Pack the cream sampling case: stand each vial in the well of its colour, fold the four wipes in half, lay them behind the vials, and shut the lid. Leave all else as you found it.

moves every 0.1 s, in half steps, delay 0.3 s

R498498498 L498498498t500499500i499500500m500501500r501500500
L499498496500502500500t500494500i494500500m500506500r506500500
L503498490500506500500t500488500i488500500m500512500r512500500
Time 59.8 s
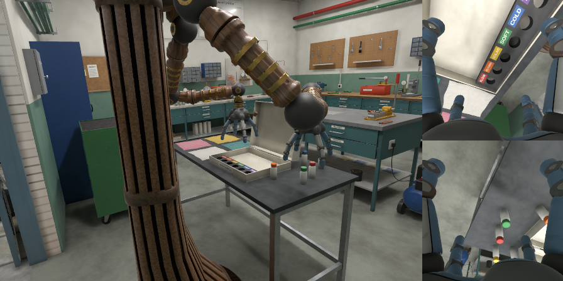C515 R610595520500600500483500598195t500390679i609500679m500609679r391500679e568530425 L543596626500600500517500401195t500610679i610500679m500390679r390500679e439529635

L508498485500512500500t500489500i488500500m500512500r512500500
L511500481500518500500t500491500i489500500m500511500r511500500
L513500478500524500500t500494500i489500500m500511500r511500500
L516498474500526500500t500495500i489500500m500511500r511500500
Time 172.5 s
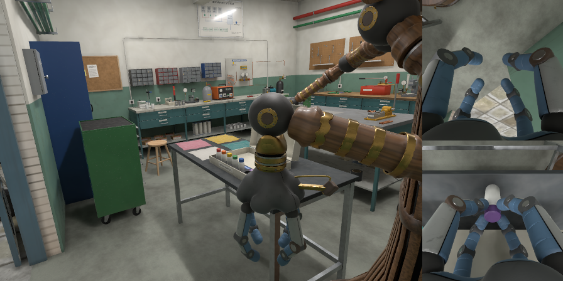C515 R631625676485599491474488404027t500477680i523500680m500524681r476500680e703495624 L530590361500600500548500412056t500537679i538500679m500462679r462500679e627544332

Rm500482490
hold
hold
hold
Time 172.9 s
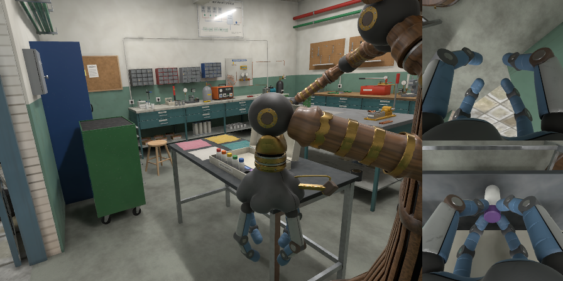C515 R631626676485599491474488404025t500477679i522500679m500522679r477500678e703495624 L530590361500600500548500412056t500537679i538500679m500462679r462500679e627544332

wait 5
R506484501
R510466503
R518444505e522460503
R528432500e534450501
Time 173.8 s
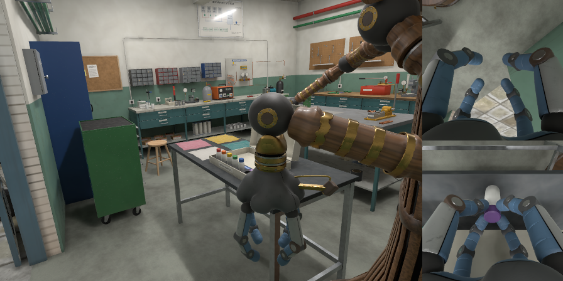C515 R631625676485598491474488404025t500477679i522500679m500522679r477500678e703495624 L530590361500600500548500412056t500537679i538500679m500462679r462500679e627544332

R549434485e553442496
R566446465e571444488
R574462448e578448481
R576474439e589472471
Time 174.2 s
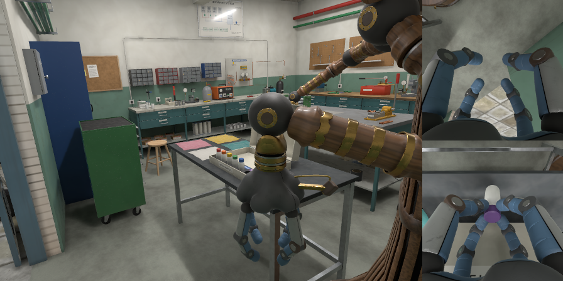C515 R636613677485599492474488404025t500477679i522500679m500522679r477499678e709487625 L530590361500600500548500412056t500537679i538500679m500462679r462500679e627544332

R573480432e594490464
R568484427e582480464
R563488420e568468466
R557490418e557464468
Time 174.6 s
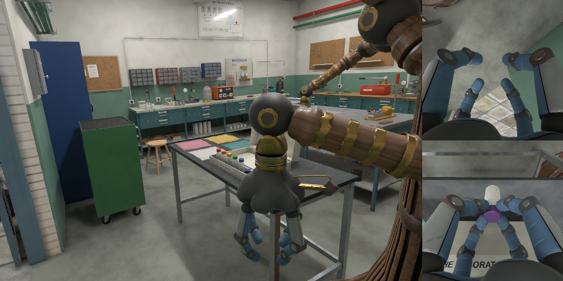C515 R652606665485599492474489404025t500477679i522500679m500522679r477499678e726475620 L530590361500600500548500412056t500537679i538500679m500462679r462500679e627545332

R554494413e553470468
R552492413e549468467
R552494411e552470463
R552496411e548474463
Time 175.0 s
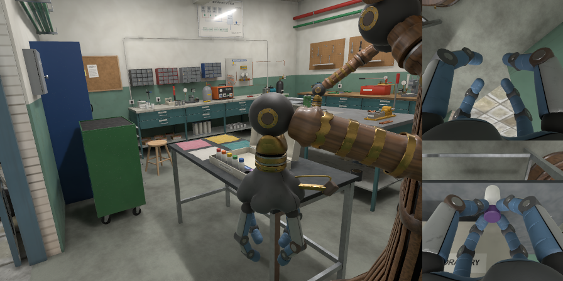C515 R665604648485599492474488404025t500477679i522500679m500522679r477499678e743469612 L530590361500600500548500412056t500537679i538500679m500462679r462500679e627544332

R548494410e533460471
R540494409e524460475
R524494405e522476477
R507496402498502500500e526494478
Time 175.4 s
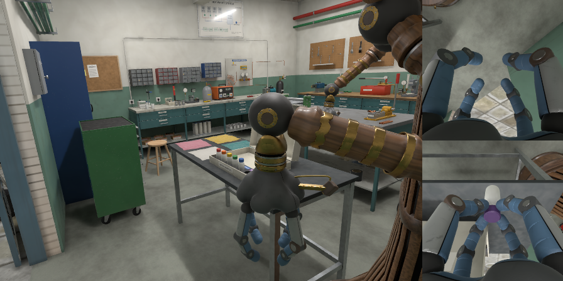C515 R676603628485599492474488404025t500477679i522500679m500522679r477499678e754462604 L530590361500600500548500412056t500537679i538500679m500462679r462500679e627544332

R489496411498514500500e521514483
R471496423498528500500
R452498432498534500500
R437498438500536500500
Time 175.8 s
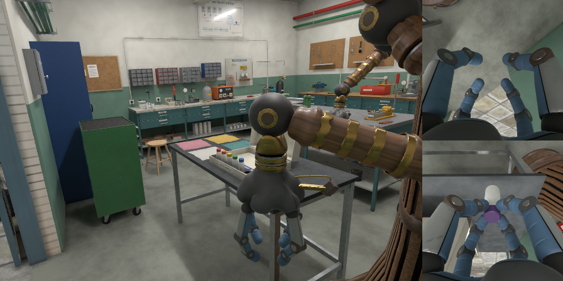C515 R680602608485599492471488405025t500477679i522500679m500522679r477499678e760457598 L530590361500600500548500412056t500537679i538500679m500462679r462500679e627545332

R424500442500536500500
R417500447500534500500e477588521
R413500448500532500500e462594527
R412498450500532500500e456602524
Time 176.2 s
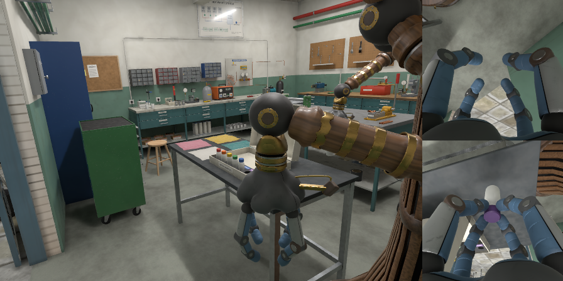C515 R668602593483599496448488415025t500477679i522500679m500522679r477499678e764469596 L530590361500600500548500412056t500537679i538500679m500462679r462500679e627544332

R413498448498534502500e445610518
R413500448500534502500
R412500450500532500500
R411500456500532500500t500513493i483499491m501483491r517501491
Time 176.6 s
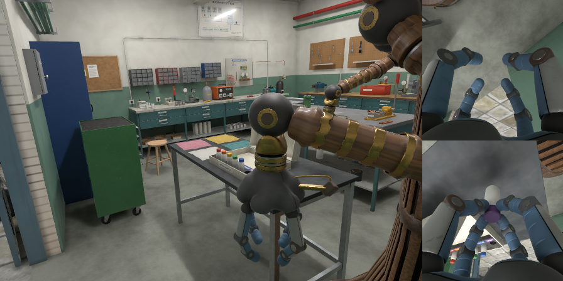C515 R649602582483599500428488431025t500477679i522500679m500522679r477499678e757490601 L530590361500600500548500412056t500537679i538500679m500462679r462500679e627544332

R406500464500534500500
R406500468500536500500
R405500476502534500500
R403500485502530502500
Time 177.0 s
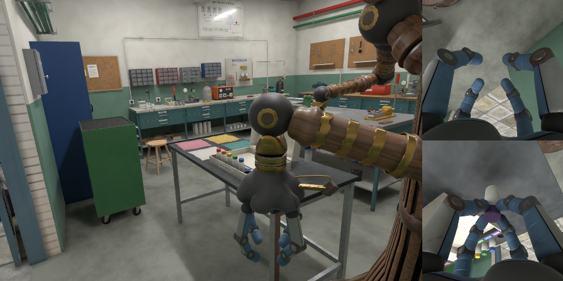C515 R629602573484599504413488452025t500477679i522500679m501522679r477500678e740514605 L530590361500600500548500412056t500537679i538500679m500462679r462500679e627544332

R402500491500528502500
R403500500502528500500
R404500508502528500500
R403500514502526502500
